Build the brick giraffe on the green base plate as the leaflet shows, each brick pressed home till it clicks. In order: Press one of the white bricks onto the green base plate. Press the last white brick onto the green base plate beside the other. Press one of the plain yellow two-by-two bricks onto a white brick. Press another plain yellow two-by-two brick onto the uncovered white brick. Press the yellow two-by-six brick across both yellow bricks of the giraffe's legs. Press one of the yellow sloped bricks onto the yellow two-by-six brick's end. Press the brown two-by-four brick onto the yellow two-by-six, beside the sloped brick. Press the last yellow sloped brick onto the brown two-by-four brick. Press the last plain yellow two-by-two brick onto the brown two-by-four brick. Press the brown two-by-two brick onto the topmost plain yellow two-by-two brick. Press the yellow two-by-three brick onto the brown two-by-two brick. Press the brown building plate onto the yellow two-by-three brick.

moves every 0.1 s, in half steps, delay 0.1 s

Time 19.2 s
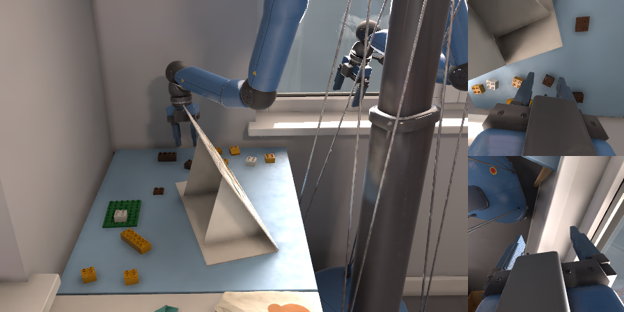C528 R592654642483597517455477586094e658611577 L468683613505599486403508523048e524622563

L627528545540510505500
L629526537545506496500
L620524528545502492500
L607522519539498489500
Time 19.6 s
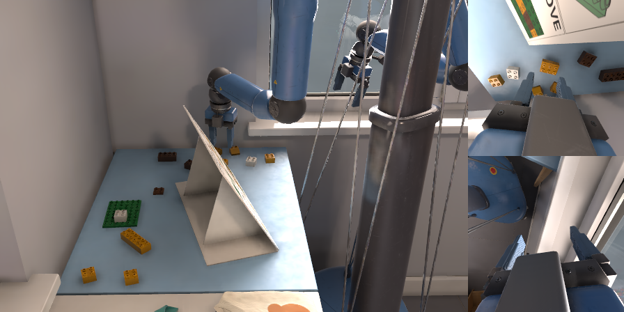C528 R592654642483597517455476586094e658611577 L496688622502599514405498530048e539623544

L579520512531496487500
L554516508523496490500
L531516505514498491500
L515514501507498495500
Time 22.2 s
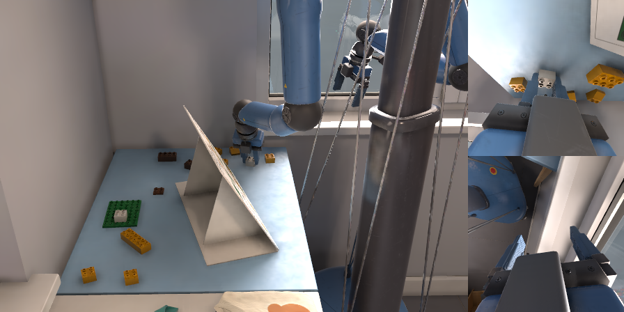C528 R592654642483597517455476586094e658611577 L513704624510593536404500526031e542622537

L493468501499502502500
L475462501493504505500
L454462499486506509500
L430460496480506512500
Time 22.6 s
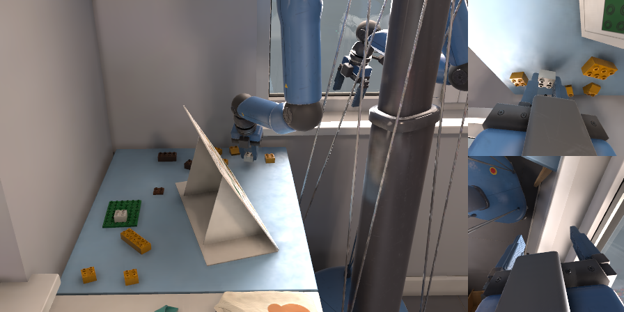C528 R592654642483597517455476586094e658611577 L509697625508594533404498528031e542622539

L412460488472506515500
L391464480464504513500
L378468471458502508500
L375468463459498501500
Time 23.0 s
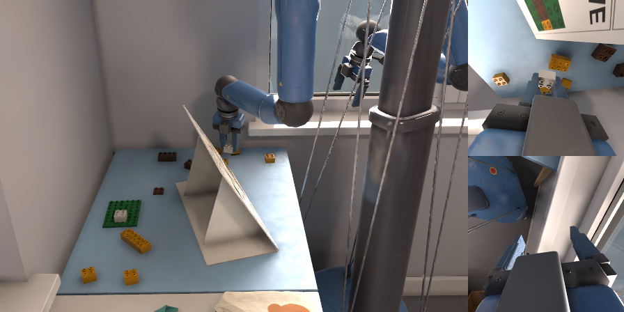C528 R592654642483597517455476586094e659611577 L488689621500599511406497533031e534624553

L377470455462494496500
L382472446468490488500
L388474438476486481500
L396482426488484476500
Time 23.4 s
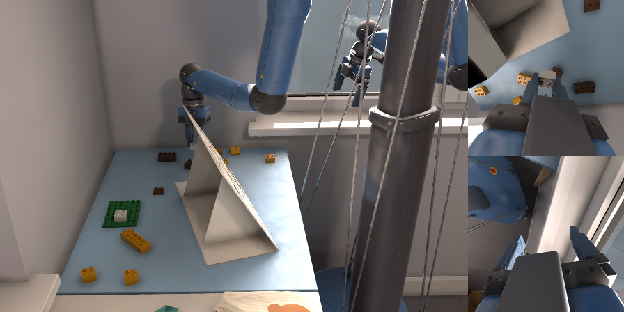C528 R592654642483597517455476586094e659611577 L462683611507599485404511527031e515620568

L404490419499484475500
L412500412510484476500
L419508409519484481500
L424518407530482491500
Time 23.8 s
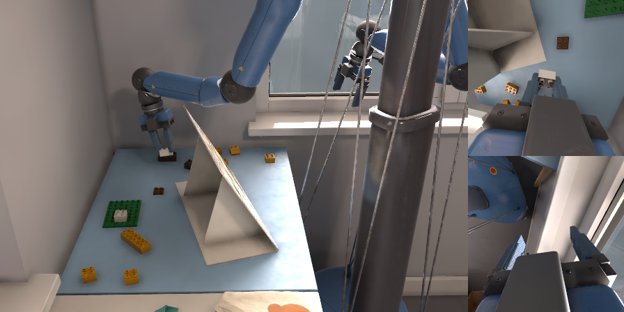C528 R592654642483597517455476586094e658611577 L441682592528596490406529515031e496614566

L430526405537478503500
L434534405540476518500
L438538412539474529500
L451542425529476531500
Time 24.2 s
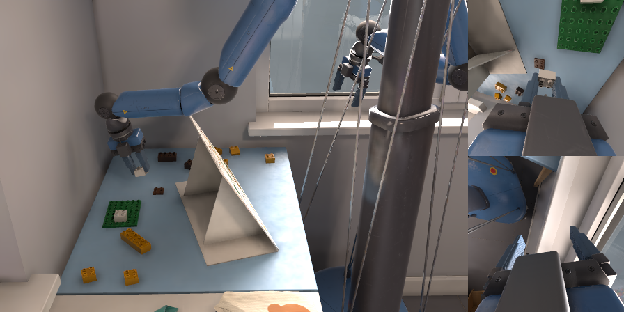C528 R592654642483597517455476586094e658611577 L426688572521595522402520507031e491612553

L461540440519480528500
L475536458511484522500
L484528474506490514500
L493520487503494508500
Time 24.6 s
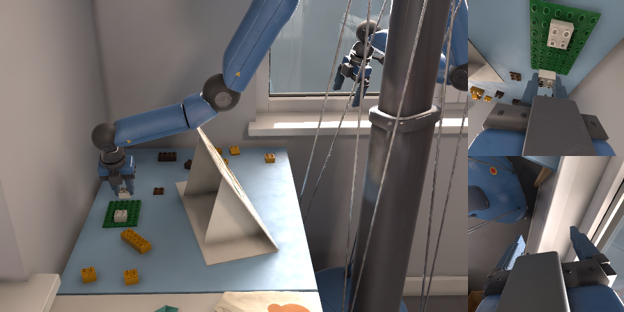C528 R592654642483597517455476586094e659611577 L418696559500593537400502494031e492613546

L497514496
L500508500
L502502501
hold
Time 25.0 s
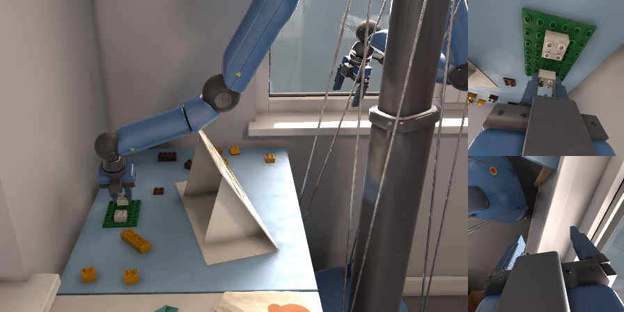C528 R592654642483597517455476586094e658611577 L418699558497593538400500493031e492613546

hold
hold
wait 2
L498506499
L499510497500502500500
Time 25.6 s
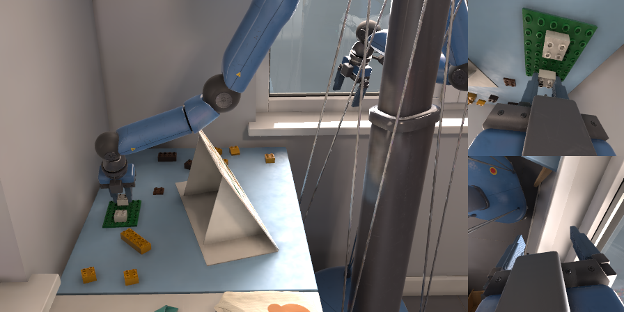C528 R592654642483597517455476586094e658611577 L418699558497593538400500493031e492613546

L499508497
L500506500
L502506501
L500506500
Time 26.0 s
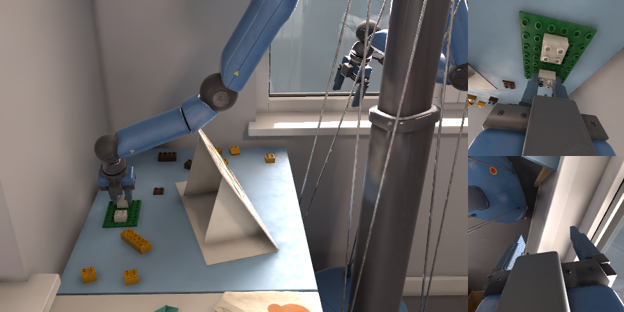C528 R592654642483597517455476586094e659611577 L418701558498593538400500494031e490612546

L500510500
L502514501
L502518501
L502518501
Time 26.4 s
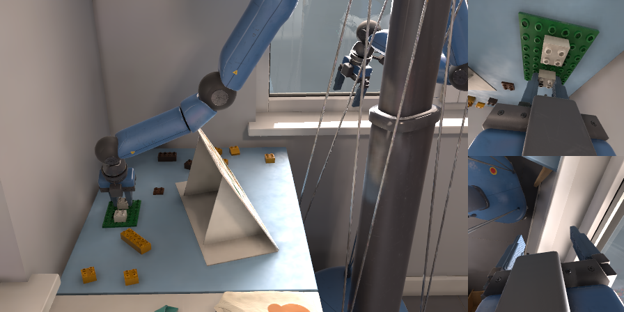C528 R593654642482597517455476586094e658611577 L418702558497593538400500493031e489611546

L502516501498500499500
hold
hold
L502508501498500499510
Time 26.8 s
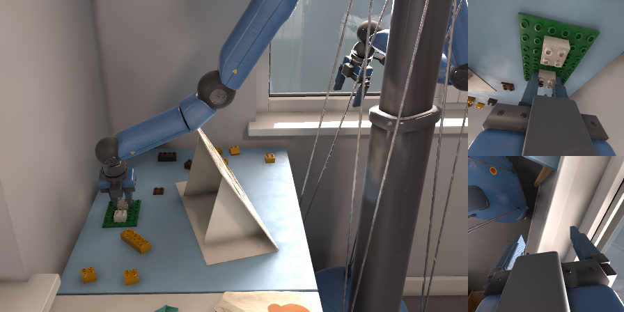C528 R593654642482597517455476586094e659611577 L417703558497593538400500493031e488611546

L502500501498500499507
hold
hold
L503498499
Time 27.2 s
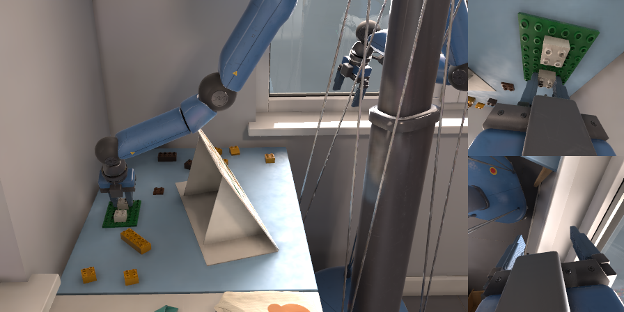C528 R592654642483597517455476586094e658611577 L417703558498593537400500493040e490612546

hold
hold
hold
hold
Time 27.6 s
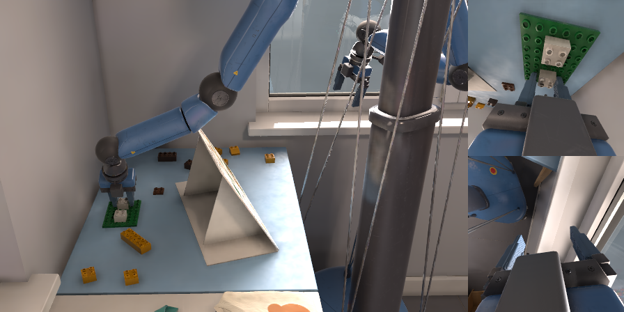C528 R592654642483597517455476586094e658611577 L418702558498593537400500493038e490612546

L498482499500500500510
L497466496500502500500
L496462487496508500500
L492464471490516502500
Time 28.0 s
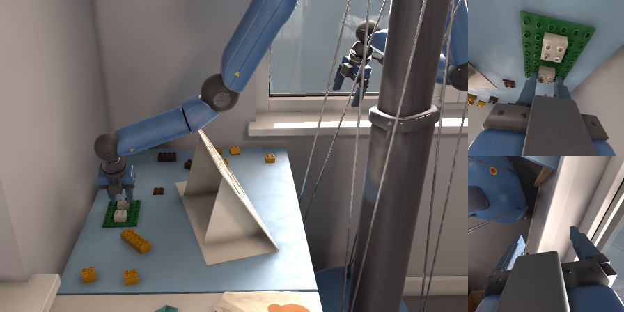C528 R592654642483597517455476586094e658611577 L417698557498593537400500495044e492613546

L486468443483530502500
L482474417477542506500
L477482392472552515500
L477490374470558523500
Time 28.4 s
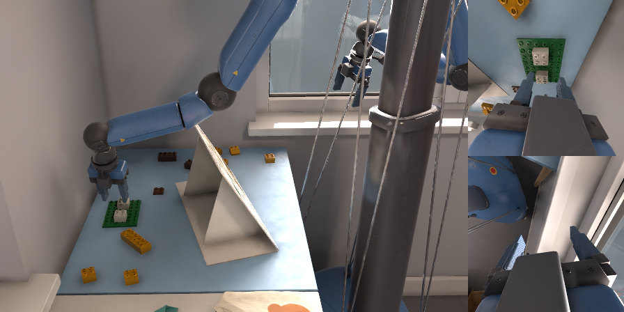C528 R592654642483597517455476586094e659611577 L414691543502597523402497521048e488610543

L482496365471562526500
L487498359471564526500
L491500356468564526500
L495502360468562526500
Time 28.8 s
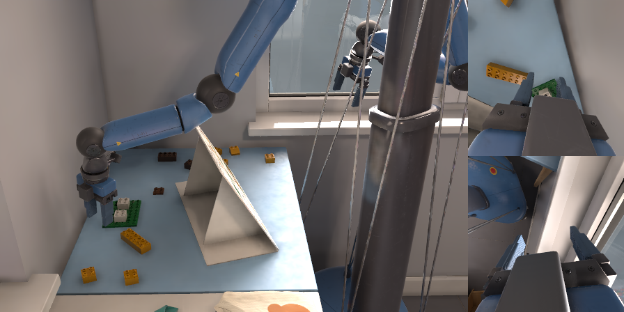C528 R592654642483597517455476586094e658611577 L410690512488599503425489565048e490610535

L500506378470552523500
L503512398472542519500
L504514426477530515500
L503512450483518511500
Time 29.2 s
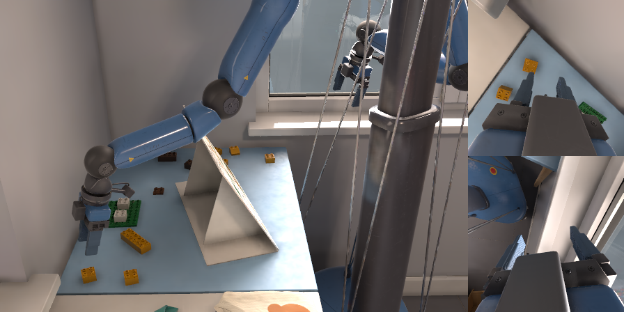C528 R592654642483597517455476586094e658611577 L410692487471595490455496589048e494611529

L501512471491510509500
L500510487495504506500
hold
L500502500500500500500
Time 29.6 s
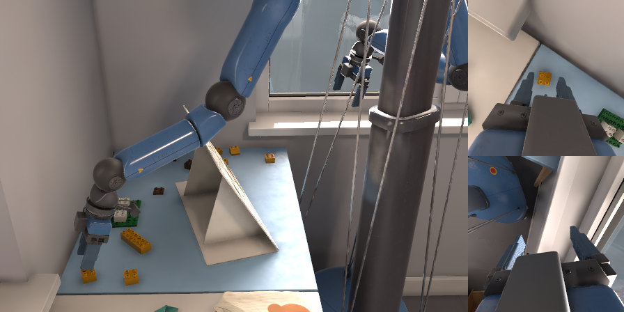C528 R592654642483597517455476586094e658611577 L411694482465593486462500592048e495611528

L500500500
hold
hold
L500514500
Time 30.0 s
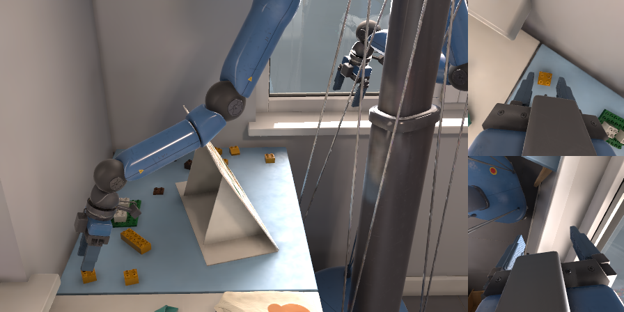C528 R592654642483597517455476586094e658611577 L411694482465593486462500592048e495611528

L500532500
L500540500
L500540500500502500472
L500530500
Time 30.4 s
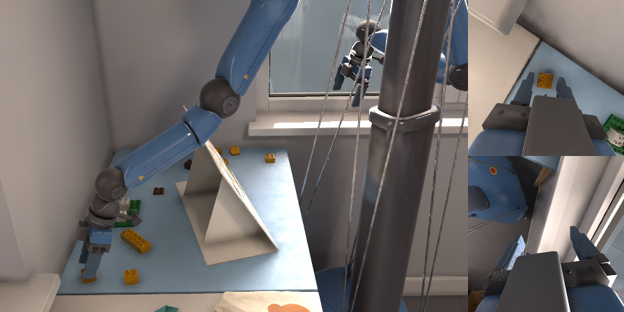C528 R592654642483597517455476586094e658611577 L411703482465593486462500593048e490607525

L501516498
hold
L502500501
L502500501500500500463
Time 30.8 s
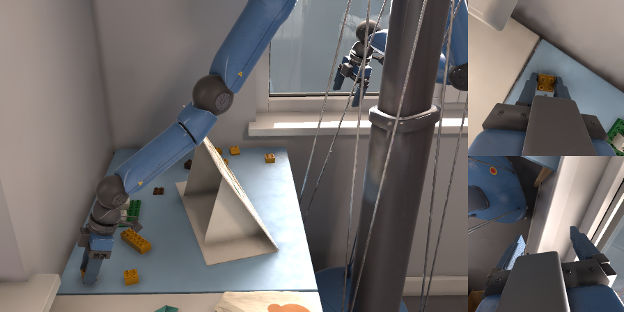C528 R592654642483597517455476586094e658611577 L411705481465593486462500593031e488606524

hold
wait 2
L497490501
L496476503499502497500
L497468510498510495500
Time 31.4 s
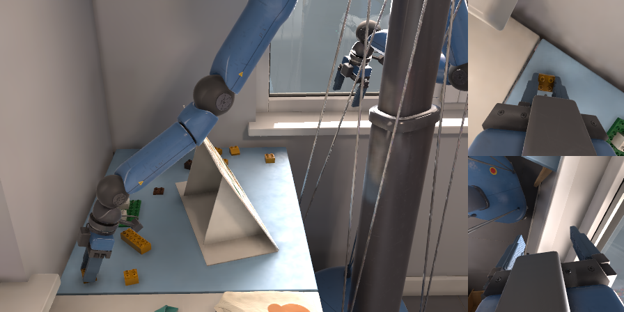C528 R592654642483597517455476586094e658611577 L410703482466593486463500593031e490607525

L498464521497522492500
L498460539495540484500
L499460554493554478500
L502468571493568478500
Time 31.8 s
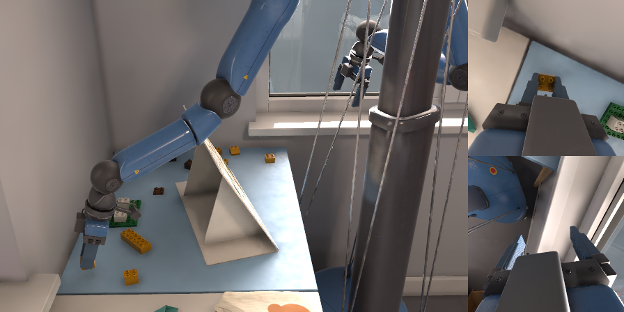C528 R592654642483597517455476586094e658611577 L410695488472595490485506599031e492610530

L504478583495580479500
L507484591499588479500
L510488595505590482500
L513490601511590488500
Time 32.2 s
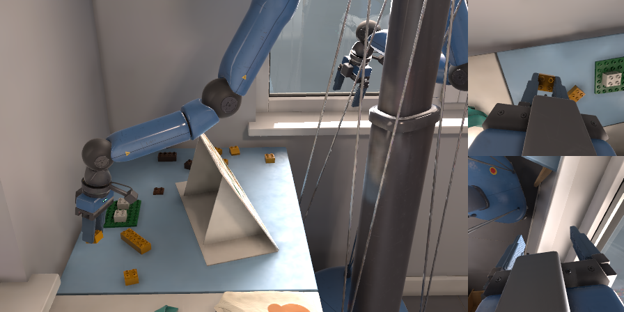C528 R592654642483597517455476586094e658611577 L411690507484599501547506588031e492611535

L518492604515590492500
L520494600521586499500
L523498595527578505500
L520508580527562509500
